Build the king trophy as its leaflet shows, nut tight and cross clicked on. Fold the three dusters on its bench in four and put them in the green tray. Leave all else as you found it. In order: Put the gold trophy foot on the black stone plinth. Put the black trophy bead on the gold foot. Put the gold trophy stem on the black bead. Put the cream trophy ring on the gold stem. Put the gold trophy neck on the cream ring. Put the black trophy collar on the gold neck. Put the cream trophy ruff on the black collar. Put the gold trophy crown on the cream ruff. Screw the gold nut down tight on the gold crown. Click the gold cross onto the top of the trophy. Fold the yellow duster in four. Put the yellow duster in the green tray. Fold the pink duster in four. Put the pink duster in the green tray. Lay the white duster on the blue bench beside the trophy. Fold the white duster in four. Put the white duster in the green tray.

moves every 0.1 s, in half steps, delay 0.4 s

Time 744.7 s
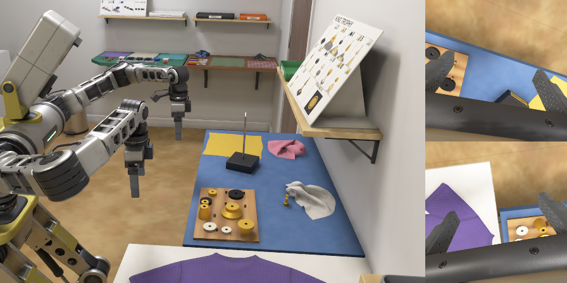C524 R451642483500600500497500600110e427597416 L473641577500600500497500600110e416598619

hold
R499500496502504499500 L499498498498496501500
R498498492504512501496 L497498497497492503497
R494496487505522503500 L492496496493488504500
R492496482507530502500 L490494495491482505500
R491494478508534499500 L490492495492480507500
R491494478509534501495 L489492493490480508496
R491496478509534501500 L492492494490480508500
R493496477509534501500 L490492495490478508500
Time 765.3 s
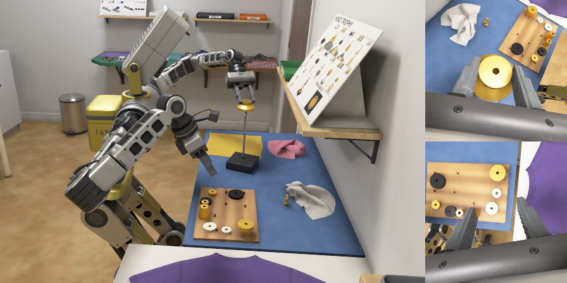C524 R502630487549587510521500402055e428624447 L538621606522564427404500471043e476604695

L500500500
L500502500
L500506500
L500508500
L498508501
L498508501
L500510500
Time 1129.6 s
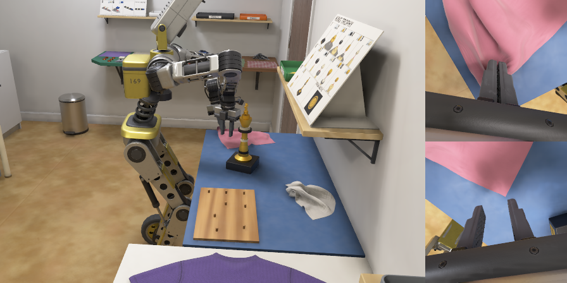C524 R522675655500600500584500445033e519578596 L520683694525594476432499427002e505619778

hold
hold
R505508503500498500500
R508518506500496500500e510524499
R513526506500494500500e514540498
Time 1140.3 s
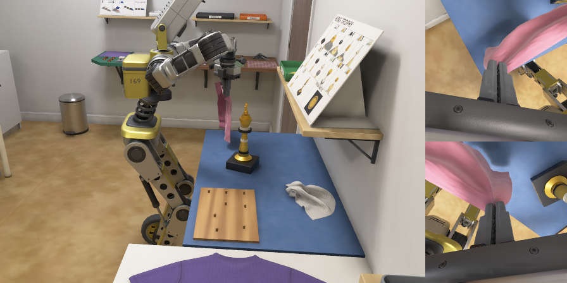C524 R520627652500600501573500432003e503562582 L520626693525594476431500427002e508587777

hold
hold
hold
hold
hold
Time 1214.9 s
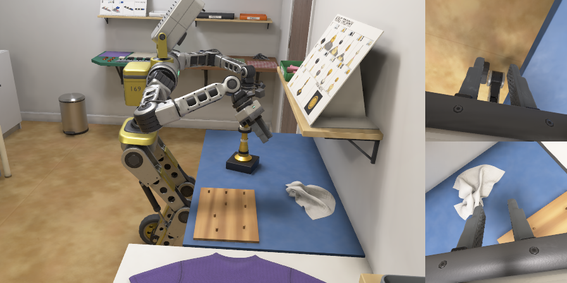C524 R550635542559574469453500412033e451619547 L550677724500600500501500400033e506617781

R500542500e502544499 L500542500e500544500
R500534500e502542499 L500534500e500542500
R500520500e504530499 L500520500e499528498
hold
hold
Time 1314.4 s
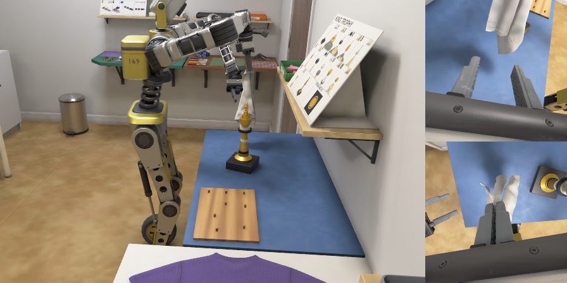C524 R545600657521598500504500400003e512551587 L542646691511544411401499488045e508568777

L525502467488532502497
L522502472488530502500
L519502475490524501500
L515502481492518501500
L510502486494514500500
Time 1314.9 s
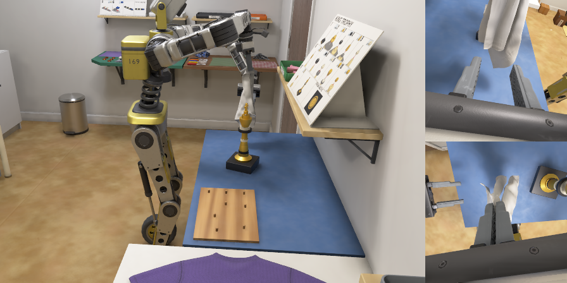C524 R545600657521598500504500400003e512551587 L550647681479532408402499522039e520576759

L506500492
hold
hold
hold
L496504489
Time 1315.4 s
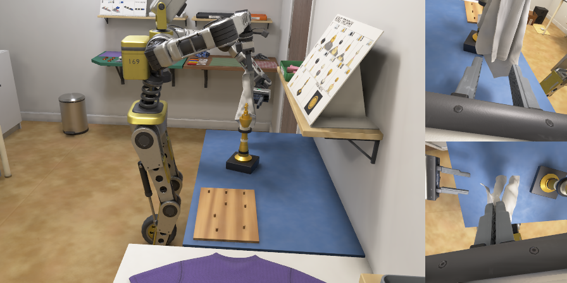C524 R545600657521598501504500400003e512551587 L553647676464526411407500538039e523586747

L489506474
L487508466
L488508468
L486508471
L489506472
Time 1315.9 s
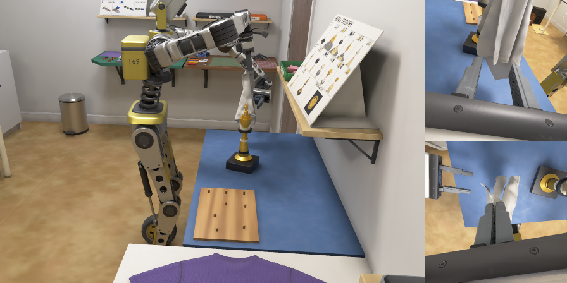C524 R545600657521598501504500400003e512551587 L552648674464526410407500537039e523586746

L492504482
hold
hold
L500500500500500500461
L500500500
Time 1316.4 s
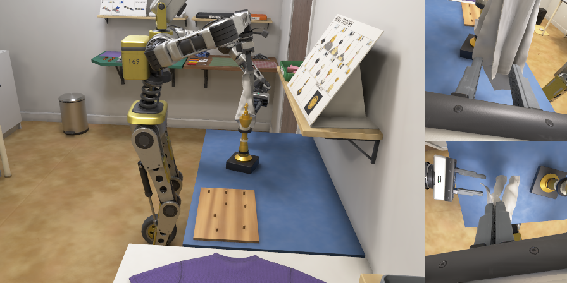C524 R545600656521598501504500400003e512551587 L549649666464526410407500537039e523587743

hold
hold
hold
hold
hold
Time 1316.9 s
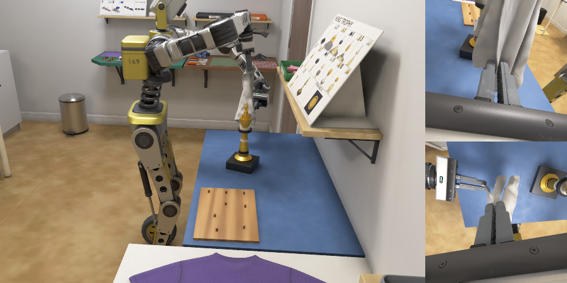C524 R545600657521598501504500400003e512551587 L549650666464526410407500537002e523587743

hold
R502504499 L498498507502494499500
R503508497 L496494514504484499500
R505512496 L496492520506476500500
R505516496501500497500 L493490523508470499500
R506518494 L492490526508468499500
R506516494499500498500 L492490528508468499500
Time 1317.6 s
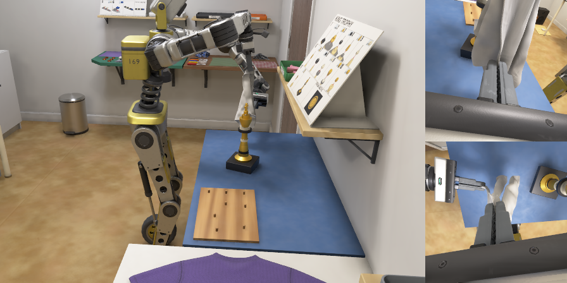C524 R546601656521598500504500400003e512551587 L548649668472528408404500530002e523584747

R504516494499500498500 L492490528509468501500
R504516494499500498500 L492488528509468501500
R506516494499500498500 L494488527511468501500
R509516495499500498500 L496488527511468501500
R509516495 L498486526513470502500
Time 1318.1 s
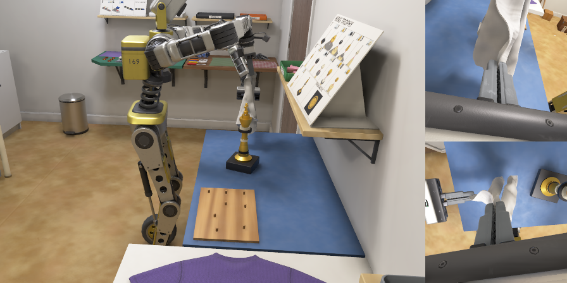C524 R547605655523597501504500400003e512554586 L546646675500535406400498499002e517575765

R508516493499500498500 L498486526514470504500
R508516493 L499486523516470505500
R509516495 L502486525517472507500
R511514494e499500496 L506486523520474508500
R510514492 L507484521522476510500
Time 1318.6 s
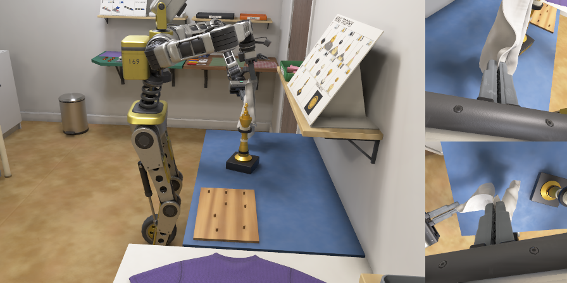C524 R549610653524597501504500400003e513556584 L545642682526547415405498470002e506574780

R509514495501500497500 L511482520526482508500
R509516495 L513480519529488505500
R508516493 L512480517533496504500
R508516493 L514480517533502504500
R509516495 L514482517532508502500
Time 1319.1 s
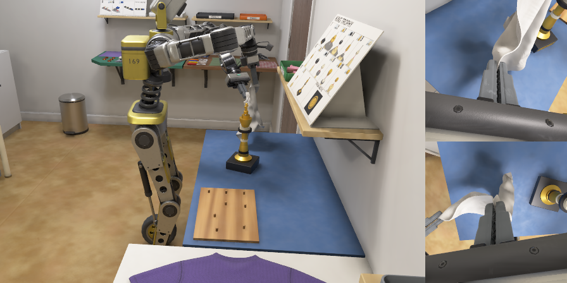C524 R552614652525597501504500400003e513557584 L547637688538565434413500451002e500576787

R511516494 L513484515532514500500e514442466
R509516495499500498500 L514484512529516499500
R507516496 L514484510529518499500
R507516496 L512486511529520499500
R509514495 L512486511527522500500
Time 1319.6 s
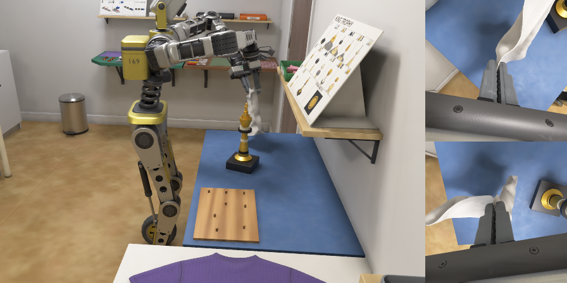C524 R554618650525597501504500400003e513560583 L550633693534581452411512456002e504560780

R510516497499500498500 L511484509527522498500
R508516498 L511484509525520498500
R506516498 L511486509523518499500
R506514498 L511488509521516500500
R504510499499500498500 L509492508516512499500
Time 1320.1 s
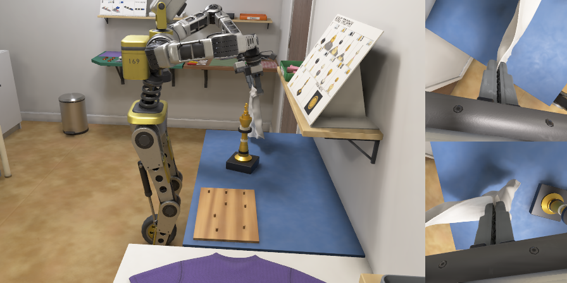C524 R557622649526596501504500400003e514562583 L553629695527591469405521479002e507553772

R502506499 L506494504513510500500
R500504500
hold
hold
hold
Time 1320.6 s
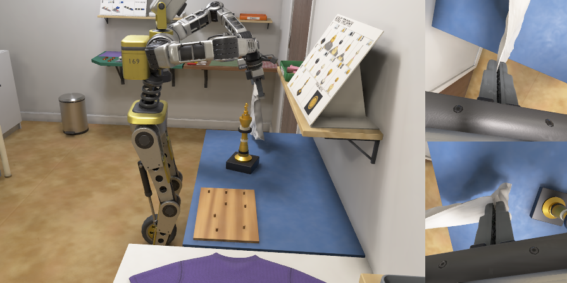C524 R558626649528596501504499400003e514564583 L556626697524595482403524496002e509550767

hold
hold
R500498500
hold
hold
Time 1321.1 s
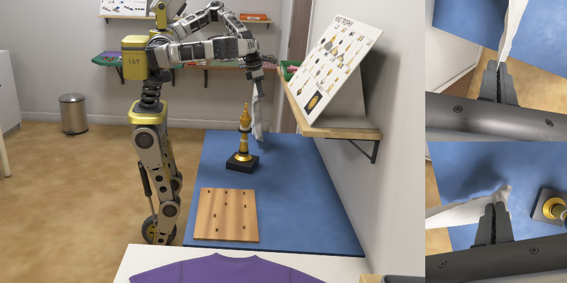C524 R558626649528596501504500400003e514564583 L556626697524596483403524497002e509550767

hold
hold
hold
R506508498501500497500 L507510502504500499500
R512518498 L509522501505500496500
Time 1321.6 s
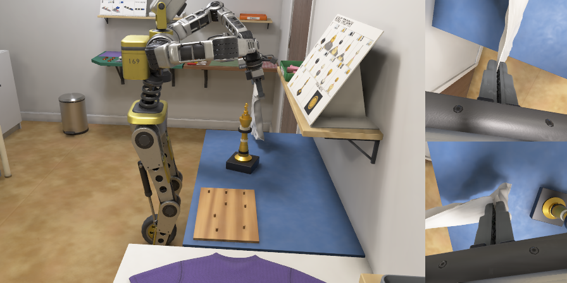C524 R558626649528596501504500400003e514564583 L556626697524596483403524497002e509550767

R508532499501500496500 L500532500e508504487
R498538501 L489538499504500499500
R485538499 L479538500
R476536497499500498500 L470536499
R468534500 L468534500
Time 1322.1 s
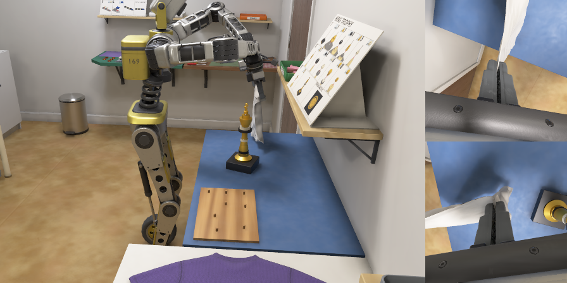C524 R559630648530596501504500400003e514566582 L557630698525596485403525497002e511551765

R466534498 L466534500
R468534498 L466534498e505516503
R468532498e499508496 L468532498e506526506
R468532498 L468532500e506526506
R468532500 L466534500e506520500
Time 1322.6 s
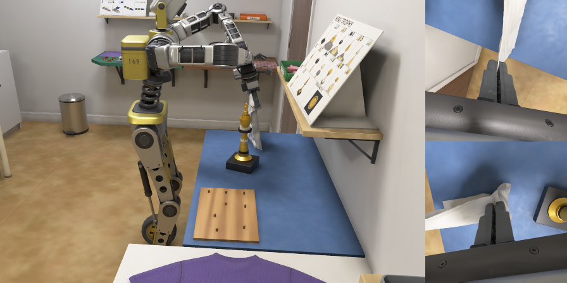C524 R552640648531595501504500400003e514570581 L548641698526596486403526497002e512553764

R466534500 L466534498e507518496
R466532498 L468532498
R468532498 L466532498
R466534498 L466534498499500498500e507534502
R466532500 L466534500e505546509
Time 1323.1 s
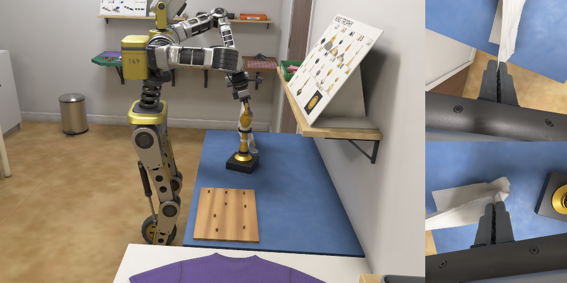C524 R543649648531595501504500400003e514574580 L539650697526596486403526497002e514559765

R468532498 L468532500e504544507
R468532498499500498500 L468532500501500497500e507536496
R468534498 L468534498e508530493
R468534500 L468534498
R468532500499500498500 L468534498
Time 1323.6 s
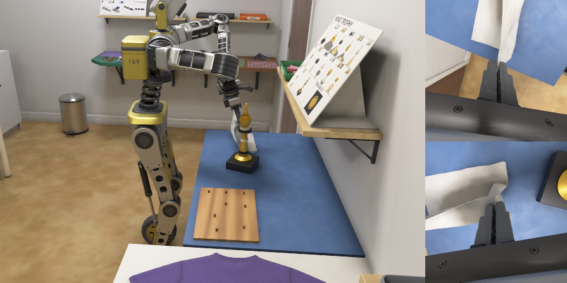C524 R535657647531595501504500400003e514579579 L531658697527595486404526497002e515568766

R466532498 L466532500499500498500
R468532498 L466532500
R468532500501500497500e500524506 L468532500e499546498
R468534500 L468534498499500498500e495556504
R468534498499500498500 L468534500e495550497
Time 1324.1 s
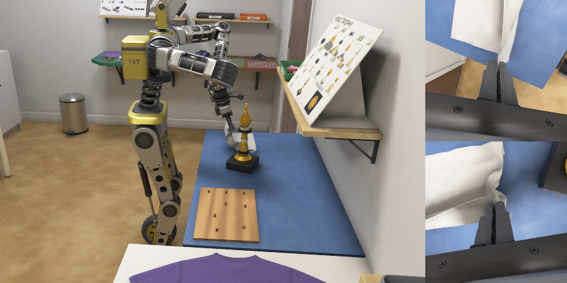C524 R526667647533595501504500400003e514587580 L522667696528595487404528497002e517577764

R468532498499500498500 L468534500501500497500e498544492
R466530498499500498500 L468532498
R466530500501500497500 L470532497
R470526499501500496500 L473530500499500498500
R474524498 L475528502
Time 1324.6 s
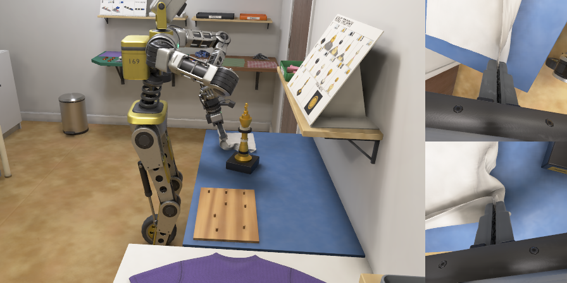C524 R516677647535594501504500400003e514594582 L513678696530595487405530497002e516590764

R479518499499500498500 L481522500
R485512499 L487514498
R492506501 L491508499
L498502501
hold
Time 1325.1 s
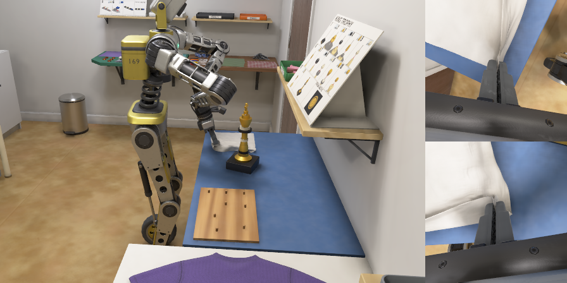C524 R509683646537593501504500400003e512603584 L506684696531594487405531496002e515599762

hold
hold
R500500494500500500511
R498500488500500500525
R496494487e499488492
R494488489499500503500
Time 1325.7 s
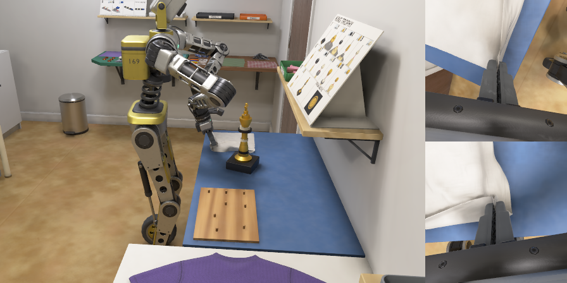C524 R508683646537593501504500400004e512604584 L505685696531594487405530497002e515600762

R496482495499500504500
R500478500499500504504 L500500500501500497510
R501468504499500504500 L497500499501500497509
R502460506500500506500 L496500499500500500512
R502458508 L494492500
